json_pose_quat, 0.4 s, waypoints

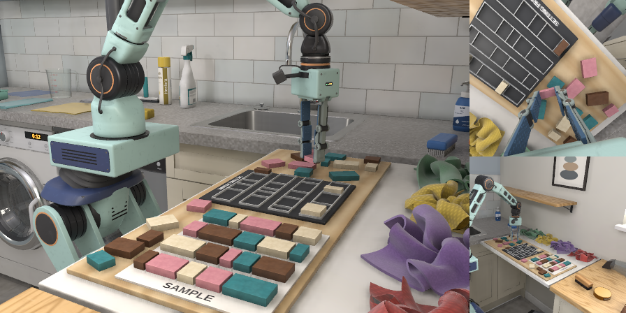R 520 81 73, 1 1 -100, -83 56 0, 35. Base. Camera 827 -864 325, -45 85 -26, 88 47 0
{"arm": {"position": [0.520, 0.081, 0.073], "rotation": [0.006, -0.471, 0.882, 0.002], "gripper": 0.035}, "base": [0.000, 0.000, 0.000]}

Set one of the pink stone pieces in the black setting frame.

{"arm": {"position": [0.490, -0.025, 0.070], "rotation": [0.000, -0.646, 0.763, -0.003], "gripper": 0.029}}
